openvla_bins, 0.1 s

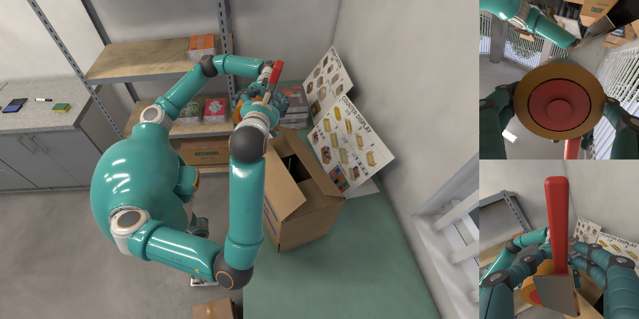R 73 -169 641, 25 -60 76, 94 34 -4, 40, tips 0 -29 145, 12 28 146, -12 28 146. L 39 -143 742, -30 76 -58, 94 34 -5, 99, tips 0 59 146, 12 -56 147, -12 -57 147. Base. Camera 1015, -9 -63 -78

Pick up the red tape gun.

128 127 128 128 128 128 65 128 128 128 128 128 128 128 128 128 128 128 128 128 128 128 170 128 128 128 128 128 128 128 128 128 128 128 128
